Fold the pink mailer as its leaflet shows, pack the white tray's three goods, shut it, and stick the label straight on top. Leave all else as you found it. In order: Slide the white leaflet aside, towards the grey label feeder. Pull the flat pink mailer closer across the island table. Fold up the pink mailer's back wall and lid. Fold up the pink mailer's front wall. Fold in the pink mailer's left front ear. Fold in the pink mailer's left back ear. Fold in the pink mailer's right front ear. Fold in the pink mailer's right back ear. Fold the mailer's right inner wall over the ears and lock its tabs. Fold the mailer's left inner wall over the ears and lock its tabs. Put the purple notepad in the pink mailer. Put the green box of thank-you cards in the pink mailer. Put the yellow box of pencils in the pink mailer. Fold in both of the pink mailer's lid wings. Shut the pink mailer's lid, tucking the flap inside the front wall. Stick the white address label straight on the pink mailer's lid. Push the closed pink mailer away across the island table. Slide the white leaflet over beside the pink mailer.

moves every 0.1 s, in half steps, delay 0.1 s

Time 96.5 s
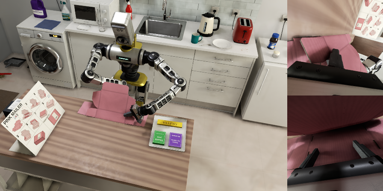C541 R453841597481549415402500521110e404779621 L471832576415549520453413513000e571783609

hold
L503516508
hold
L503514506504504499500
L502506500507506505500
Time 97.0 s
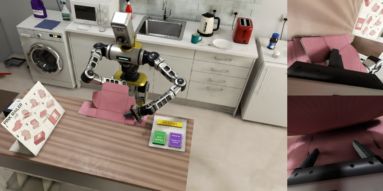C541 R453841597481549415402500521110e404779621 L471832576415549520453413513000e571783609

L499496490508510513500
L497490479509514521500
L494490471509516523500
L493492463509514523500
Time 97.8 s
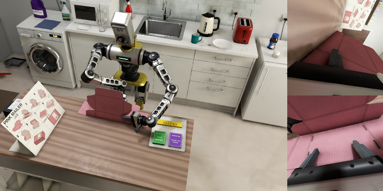C541 R453841597481549415402500521110e404779621 L469827564410522538479403508000e556793602

L547506438499490496500
L568500446497484490500
L574494461496480485500
L580490472494476481500
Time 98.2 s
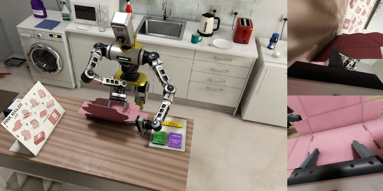C541 R453841597481549415402500521110e404779621 L480827553409527531475404508000e552792600

L580490478494474481500
L550492486496484487500
L517498494
hold
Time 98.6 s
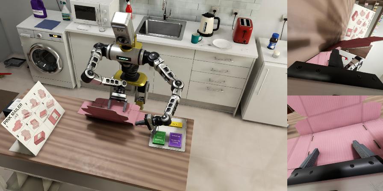C541 R453841597481549415402500521110e404779621 L493825550409537517464407508000e566786606

L498504498
Le500492498
hold
R496514503512500498500e496488499 L504500513496500487500
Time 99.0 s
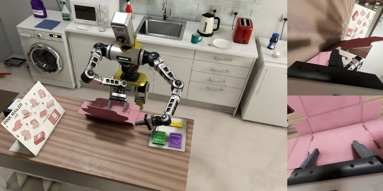C541 R453841597481549415402500521110e404779621 L493825550409537517463407507000e566785605

R492494501514500498500e495458495 L515498540486500466500e554470535
R486478496519502496495e476446499 L522494563478502453500
R475476489529502494500e446448509 L519492573473502446500
R466492483539502491494e423454518 L508498578473504444500e529466524
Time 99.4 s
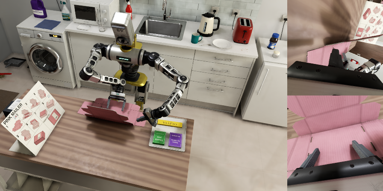C541 R451838596482558421402500522105e402773621 L496825559422561512441421518000e575779611

R458504478546502490500 L489508581475506444500e520462517
R457508476550502488495 L473516583473508444500
R454508478552500487500 L463518586471508444500
R454506478550500486495 L454522587473508444500
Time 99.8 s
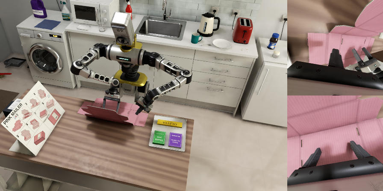C541 R442838592487583446403499523094e386764626 L492826576453588499417456534000e580770615

R457508476548502488500 L452524589473506444500
R466512481539502491500 L452522592476502452500
R483520492523500495500 L451522598482494471500
R496526499 L450522604487486488500
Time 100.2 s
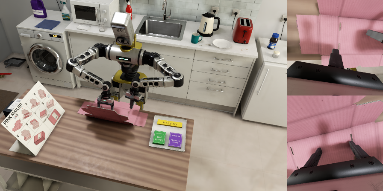C541 R434840587493596474403500524089e377763631 L482831596488598482409496541000e563767601

R500526500 L447522608492482497500e375522455
R500524500e504506497 L448522606494482501500e368524464
R500524500500500500500 L453524597494482503500
L462528578489484505500
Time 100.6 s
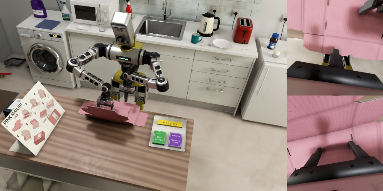C541 R434842587494596474403500524089e377764631 L471835619492596474405501530000e537771591

L472536547481490506500
L482546518471496508500
L488560496458498511500e404526522
L493556489456500512500e408518524
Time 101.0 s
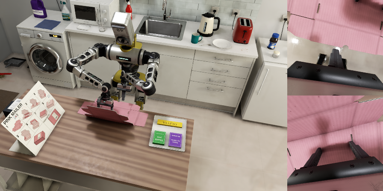C541 R434842587494596474403500524089e377763631 L466844628490590457403500524000e514781592

L495530491475500509500e447512517
L501510496494500503500
hold
L500500498
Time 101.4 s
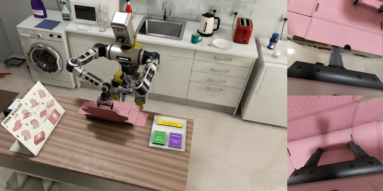C541 R434842587494596474403500524089e377763631 L465849626486581443403500524000e502783595

L497500492
L495500479
L494494471
L495480479
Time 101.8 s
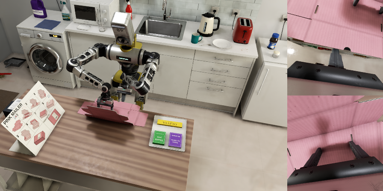C541 R434842587494596474403500524089e377763631 L465849624486581443403500524000e503782594

L498468488
L496460485
L495458479
L492456471
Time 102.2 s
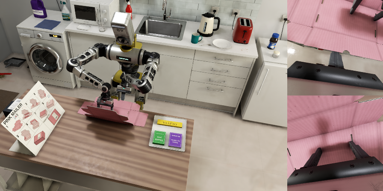C541 R434842587494596474403500524089e377763631 L464842622486581443403500524000e506777593

L491460464
R500524502 L489466460
L489474458e525464495
L490484456500500500500
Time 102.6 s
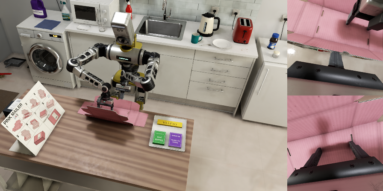C541 R434842587494596474403500524089e377763631 L463835615486581443403500524000e511770591

L490490456502500498500
L488496456
L488502456502498500500
L489510458502498500500
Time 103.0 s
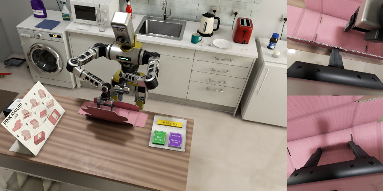C541 R434842587493596474403500524089e377763630 L461833608487582445403500524000e517766590

L493516463504500501500
L494520469
L495520473502500498500
L497520479504500499500
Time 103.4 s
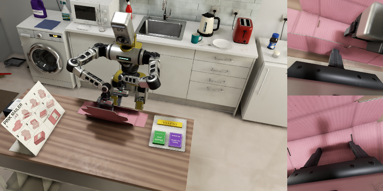C541 R434842587493596474403500524089e377763630 L459835602486584447403499524000e521766590

L498518484504500499500
hold
L499514490
hold
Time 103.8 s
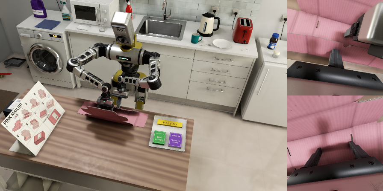C541 R434842587493596474403500524089e377763630 L459837600487585448403499524000e522766590

hold
hold
L501506496
L503492508498498500500
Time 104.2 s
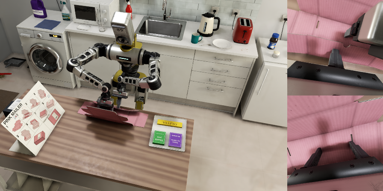C541 R434842587493596474403500524089e377763630 L459837600487584448403500524000e522767590

L509482525494498501500e484490500
L512480546494500501500e467492504
L513488556494500501500
L512500548496500501500
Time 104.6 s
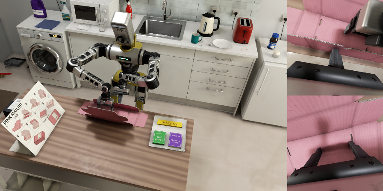C541 R434842587493596474403500524089e377763630 L461833607486582445403500524000e519765590

L512508534502500500500
L518508516517500496500
L524504505531500496500
L524504499535502496500
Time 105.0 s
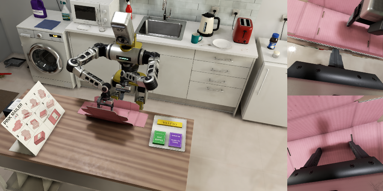C541 R434842587493596474403500524089e377763630 L464834614487586450403499523000e516768590

L524504501535502496500
L524504501535500496500
L520502501531500498500
L510502499518500498500e534494504
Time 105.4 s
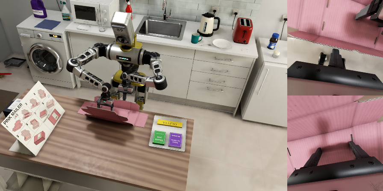C541 R434842587493596474403500524089e377763630 L469834614489596473403495523000e533766591

Le508494501
hold
L498500498
L513504494504502503500
